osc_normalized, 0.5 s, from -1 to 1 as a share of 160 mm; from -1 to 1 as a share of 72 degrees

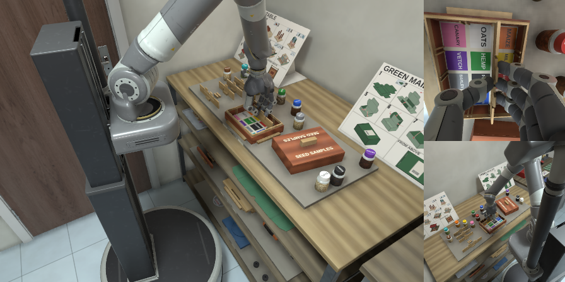R 516 121 929, 10 3 -99, 97 22 10, 0, tips 0 -12 175, 30 11 178, 0 10 178, -30 10 178. Base. Camera 81 -791 1633, 19 73 -65, 96 -27 -3

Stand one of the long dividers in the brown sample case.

[-0.001, 0.000, -0.098, 0.000, 0.000, 0.000, 1.00, 0.000, 0.000, 0.000, 0.000, 0.000, 0.000, 0.000, 0.000, 0.000, 0.000, 0.000, 0.000, 0.000, 0.000, 0.000]
